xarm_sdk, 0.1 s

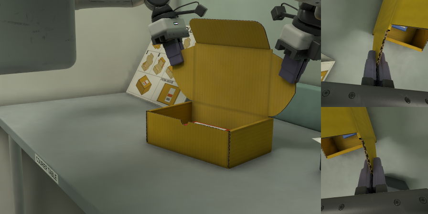R 634 5 182, -1 37 -93, 100 2 0, 2. L 578 322 183, 12 -36 -93, -95 -32 0, 2. Base. Camera -137 -636 336, 55 80 -23, 82 -57 0
right.set_servo_cartesian([633.7, 4.6, 182.4, -179.8, -21.8, 91.1])
right.set_gripper_position(19)
left.set_servo_cartesian([578.2, 321.5, 183.2, 179.8, -22.2, -71.3])
left.set_gripper_position(19)
base.move(0.0, 0.0, 0.0)

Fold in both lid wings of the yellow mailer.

right.set_servo_cartesian([624.0, 5.8, 182.3, -180.0, -22.3, 81.2])
right.set_gripper_position(1)
left.set_servo_cartesian([569.6, 316.8, 183.2, 180.3, -21.9, -62.0])
left.set_gripper_position(3)
base.move(-0.2, -0.1, 0.0)
